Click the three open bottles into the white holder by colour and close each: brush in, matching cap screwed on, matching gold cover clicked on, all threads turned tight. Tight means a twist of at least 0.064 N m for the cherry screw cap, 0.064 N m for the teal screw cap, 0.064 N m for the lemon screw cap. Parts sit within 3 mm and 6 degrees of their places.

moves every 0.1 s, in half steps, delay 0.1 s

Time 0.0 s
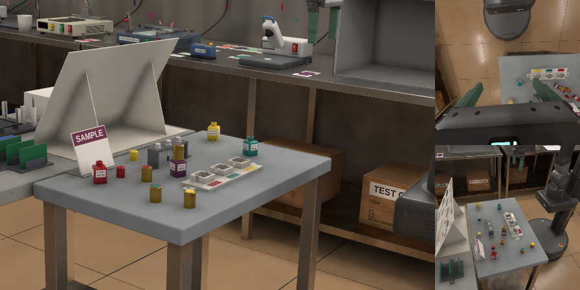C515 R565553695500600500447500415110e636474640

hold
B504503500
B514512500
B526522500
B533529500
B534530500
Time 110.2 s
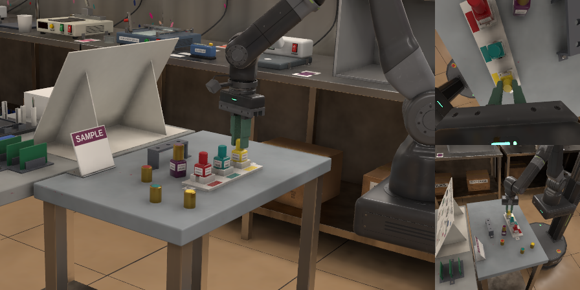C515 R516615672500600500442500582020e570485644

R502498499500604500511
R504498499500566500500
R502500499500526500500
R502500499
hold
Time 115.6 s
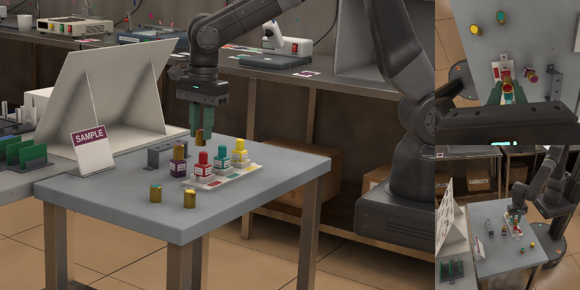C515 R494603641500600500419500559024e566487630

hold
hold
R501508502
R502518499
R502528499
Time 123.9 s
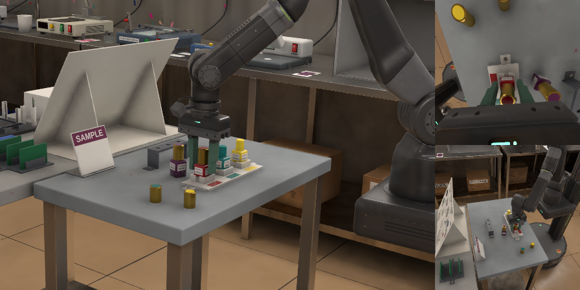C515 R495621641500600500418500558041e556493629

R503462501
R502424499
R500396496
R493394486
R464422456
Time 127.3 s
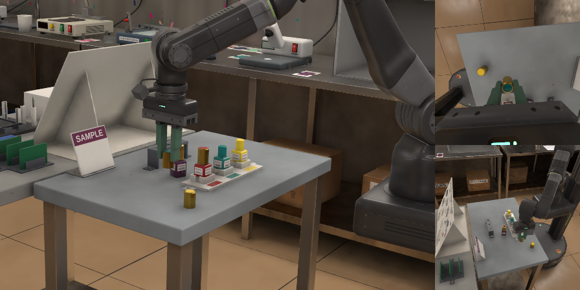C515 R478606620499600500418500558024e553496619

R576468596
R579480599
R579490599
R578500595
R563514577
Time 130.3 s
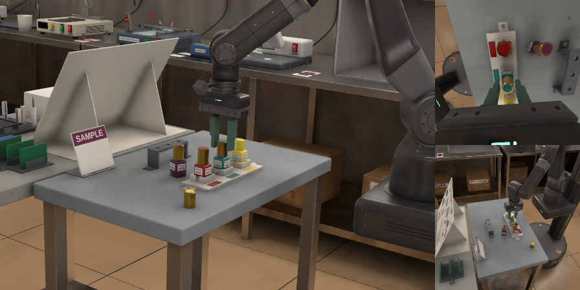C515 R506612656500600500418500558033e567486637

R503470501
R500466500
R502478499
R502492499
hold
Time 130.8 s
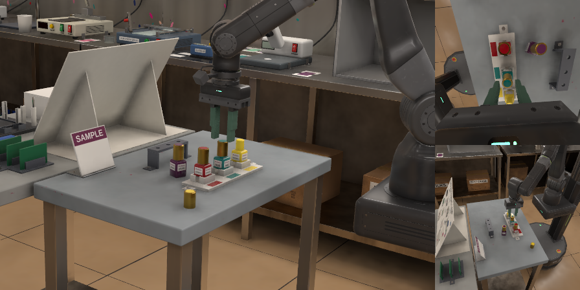C515 R506607656500600500418500558033e571485637

hold
R503498501500500500481
hold
hold
hold
hold
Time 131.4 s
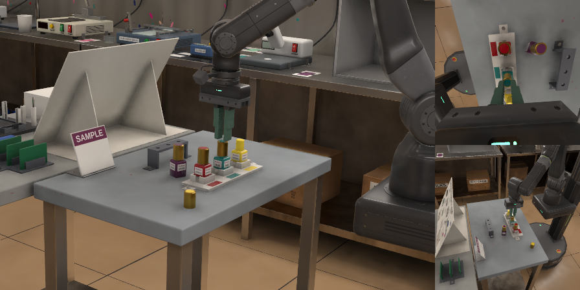C515 R506606656500600500418500558014e571484637

hold
R502502499
R502510499
R502516499
R503516501
R503522501
R503528501
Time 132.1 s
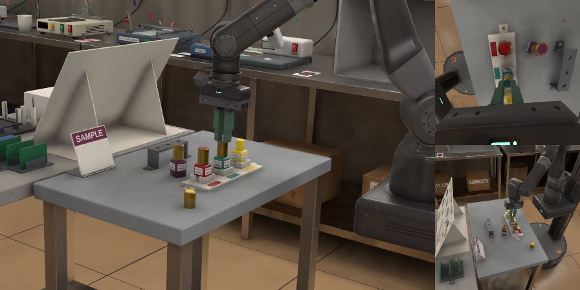C515 R506608656499600500418499558014e570485637

R503530501
hold
R503530501
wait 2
R503516501
R503504501
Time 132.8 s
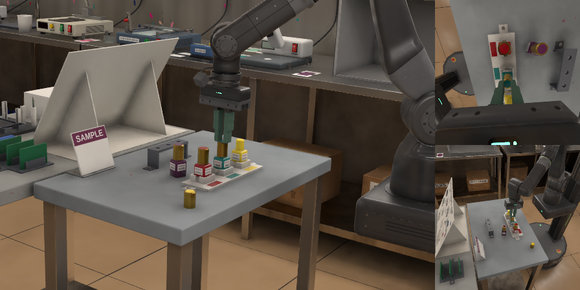C515 R506608656499600500418499558014e569485637

R503496501
R503492501500500500529
R502492499
hold
hold
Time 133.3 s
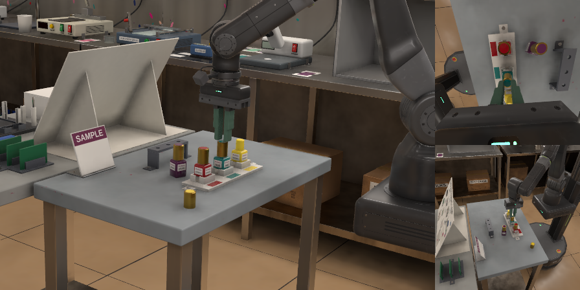C515 R506607656500600500418500558024e570485637

hold
R503498501
R503502501
R502522499
R502544499
R502554499
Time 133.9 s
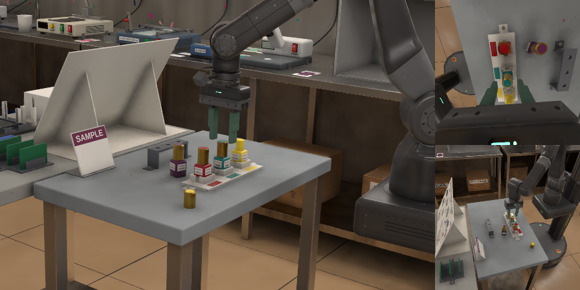C515 R506609656500600500418500558043e569485637

R503550501
R503538501
R503526501500500500460
R502514499500500500460
R502504499500500500460
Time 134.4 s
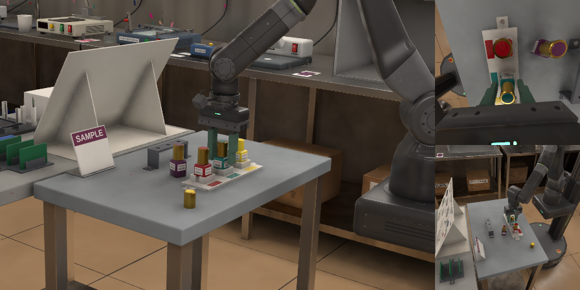C515 R506620656500600500418500558043e561490637

R502500499
R502500499501500502470
hold
R502500499500500500500
hold
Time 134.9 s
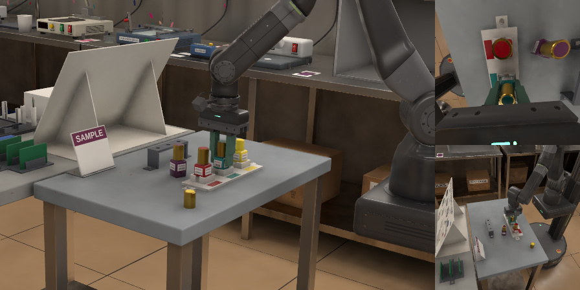C515 R506621656500600500418500558030e560490637

hold
R503498501
R503496501
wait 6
R502498499500500500511
hold
hold
hold
R503500501
hold
hold
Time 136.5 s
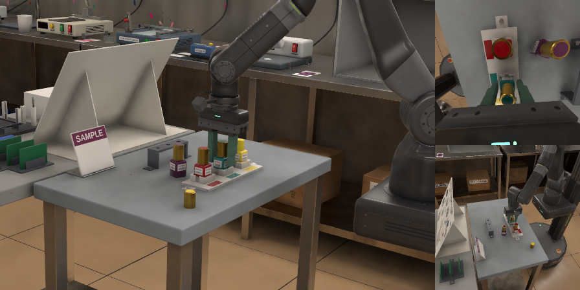C515 R506621656500600500418500558041e560490637

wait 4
R502500499
hold
hold
R502498499
hold
R502492499
R502462499
R502426499
R500400494
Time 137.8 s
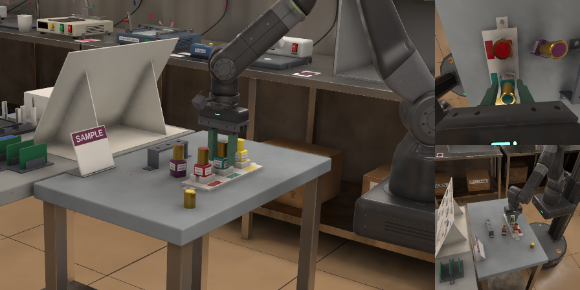C515 R506618656500600500418500558041e563489637

R495394481
R482424440
R469460403
R460490385
R461504382
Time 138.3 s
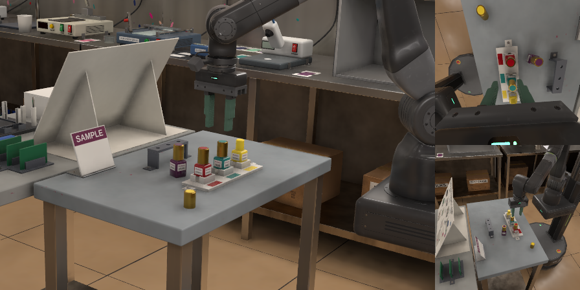C515 R502597644500600500418500558041e575483632

R461516382
R462528386
R465548394
R469562405
R478566436
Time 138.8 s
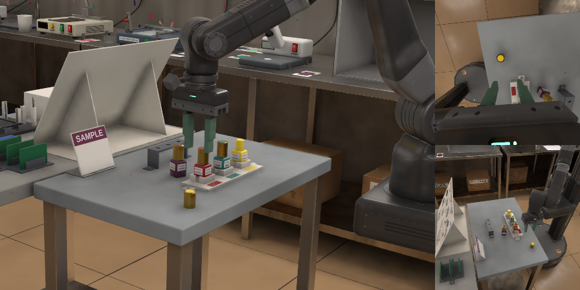C515 R491603613500600501419500558041e565489618

R490560467
R498536490
R502512499
hold
hold
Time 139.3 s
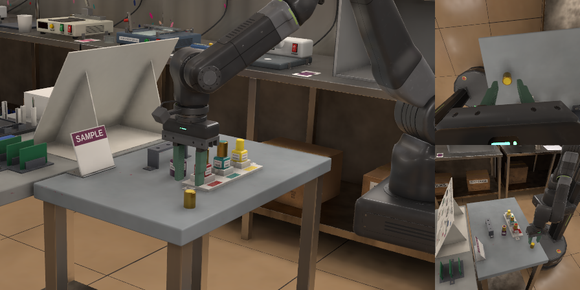C515 R488616603500600500418500558041e557495611

R503522501
R505542502
R505544502
R503532501500500500460
R503518501
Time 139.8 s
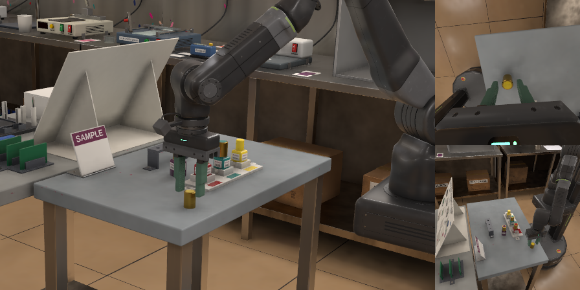C515 R489622604500600500418500558041e554498610

hold
hold
R502498499
hold
hold
hold
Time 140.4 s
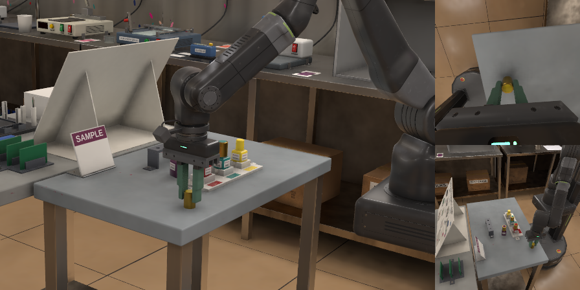C515 R489625603500600500419500558024e552499610

hold
R505468509
R509436518
R519418540
R527420561
R535432579
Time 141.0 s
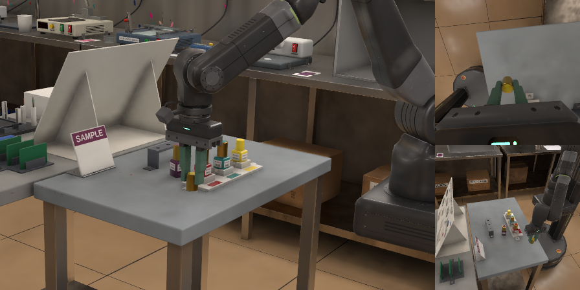C515 R490614608500600500418500558024e559493614

R539446588500500500500
R542458596
R543468599
R546476600
R546484600
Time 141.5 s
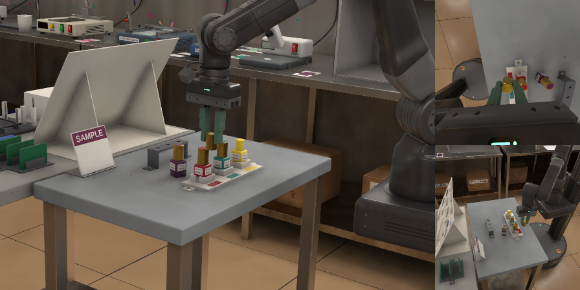C515 R500600632500600500418500558024e573484627

R544490601
R544498603
R544506603
R542514597
R534524575
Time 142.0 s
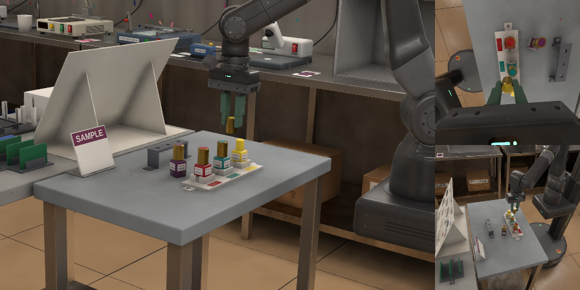C515 R512599660500600499418500558024e579481638

R522530549
R511520524
R505506507
hold
hold
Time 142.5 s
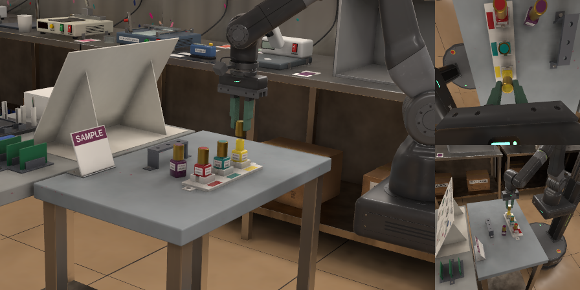C515 R517604672500600500418500558024e578482642

R500506500
R500516500
R502528499
R502536499
R502530499
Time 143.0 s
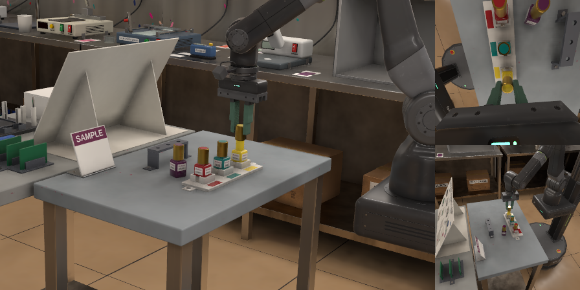C515 R517607672500600500418500558024e575483643

R502520499
hold
hold
R500500500500500500510
R502500499500500500509
hold
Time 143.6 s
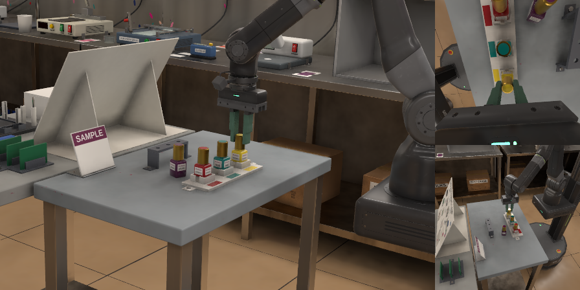C515 R517612672500600500418500558024e572484644

hold
hold
hold
R501496502
R501478502
R502462499
